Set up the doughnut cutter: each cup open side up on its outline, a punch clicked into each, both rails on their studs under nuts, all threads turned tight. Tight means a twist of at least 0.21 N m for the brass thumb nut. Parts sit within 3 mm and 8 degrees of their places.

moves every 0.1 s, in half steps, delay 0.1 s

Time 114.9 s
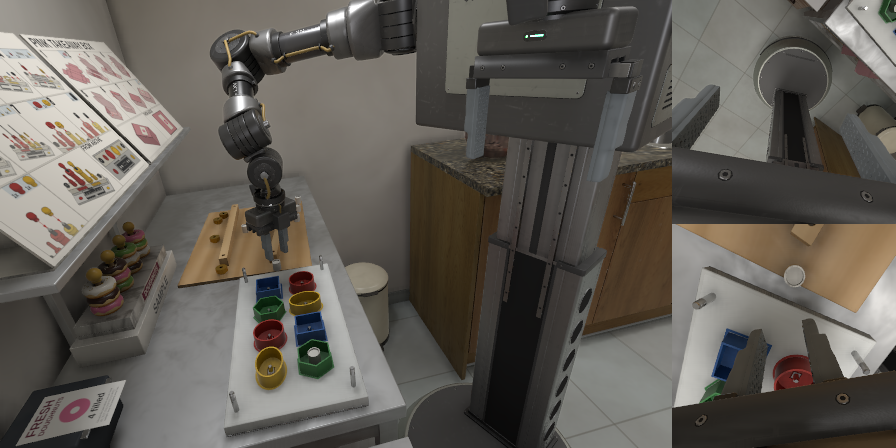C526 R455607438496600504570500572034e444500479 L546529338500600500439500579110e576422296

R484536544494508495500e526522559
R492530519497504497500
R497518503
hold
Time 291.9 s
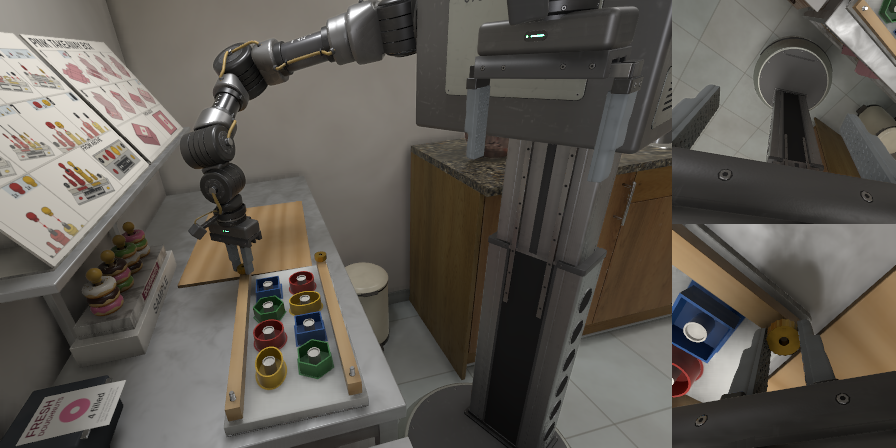C526 R436611429500600500415500553026e444506478 L546529338500600500439500579110e577422297

R500500500500628500500
R500500500500626500500
R500500500500626500500
R500500500500624500500e505512507
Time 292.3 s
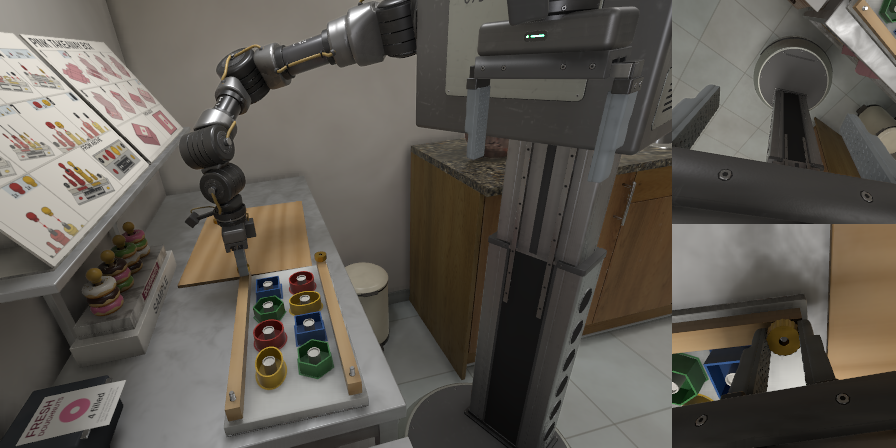C526 R436611429500600500482500598026e445509479 L546529338500600500439500579110e577422297

R500498500500626500500
R500498500500628500500
R500500500500626500500e505512507
R500500500500624500500
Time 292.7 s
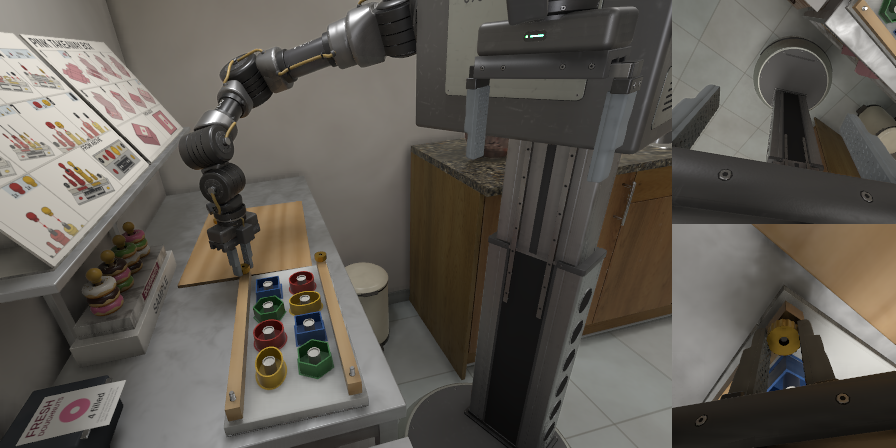C526 R436612429500600500561500579026e446511481 L546529338500600500439500579110e577422297

R500500500500626500500
R500500500500628500500e503508503
R500500500500626500500
R500500500500626500500
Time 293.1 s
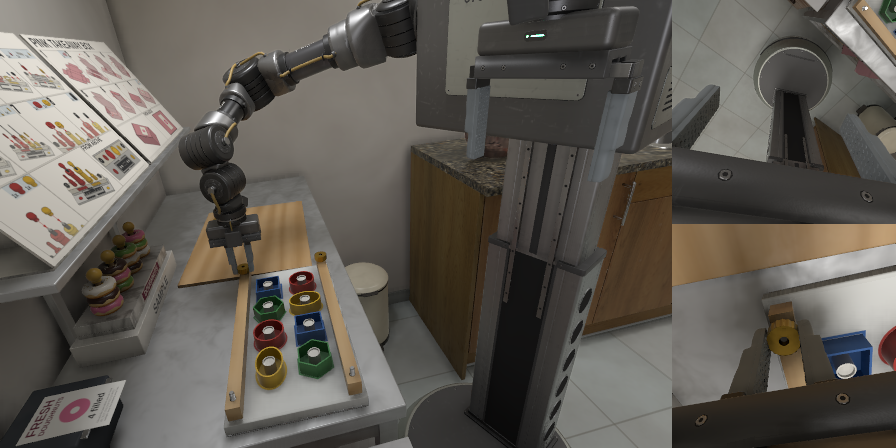C526 R436612429500600500600500509026e447514482 L546529338500600500439500579110e577422297

R500500500500626500500
R500500500500626500500
R500500500500626500500
R500500500500626500500e503508503
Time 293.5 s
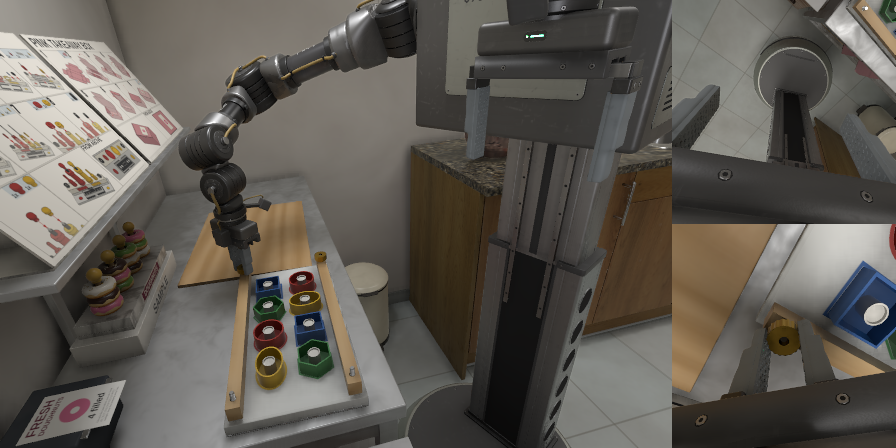C526 R436612429500600500574500433026e448516483 L546529338500600500439500579110e577422297

R500498500500624500500
R500498500500608500500
R500498500500588500500
R500498500500554500500
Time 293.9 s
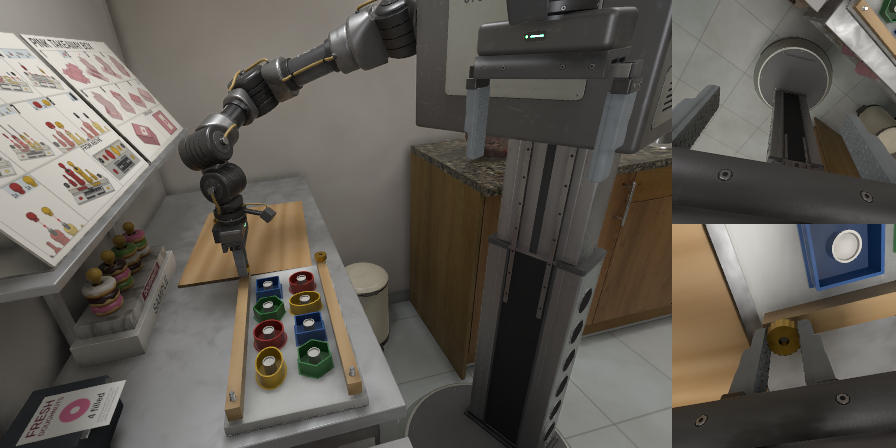C526 R436612429500600500507500400026e449518483 L546529338500600500439500579110e577422297

R500498500500524500500
hold
hold
hold
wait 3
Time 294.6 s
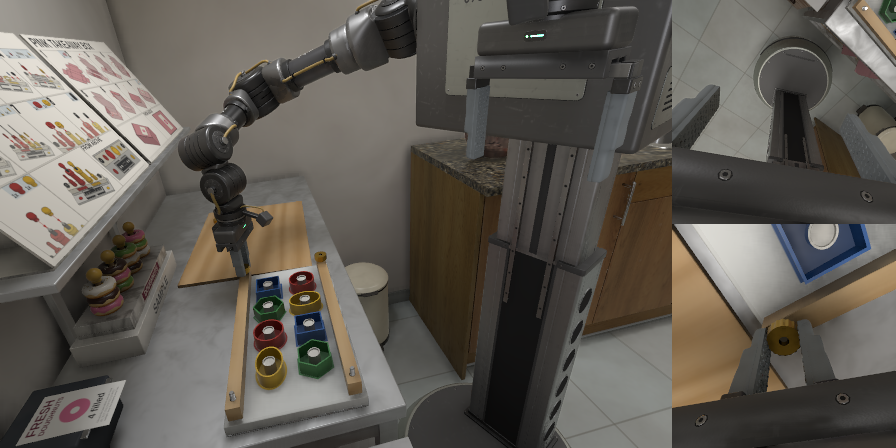C526 R436612429500600500490500400026e449519483 L546529338500600500439500579110e577422297

hold
R500498500500500500510
hold
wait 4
R501500498500484500500
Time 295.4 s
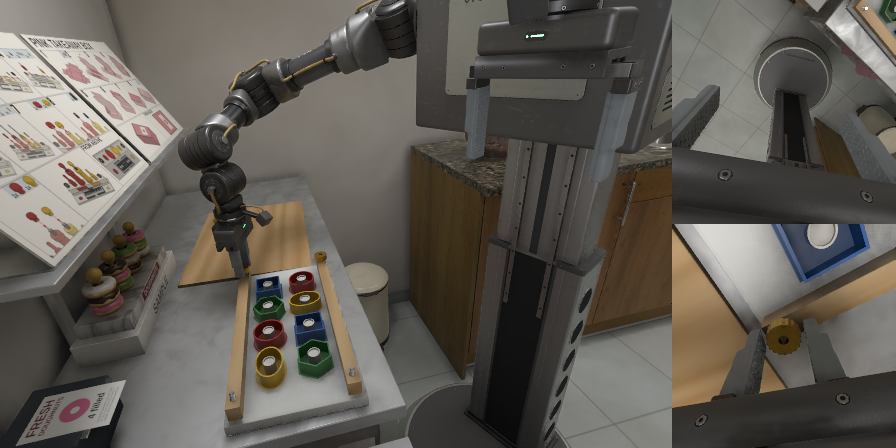C526 R436611429500600500490500400036e449519483 L546529338500600500439500579110e577422297

R501498498500456500500
R501498498500424500500
R500500500500398500500e494486498
R500500500500382500500
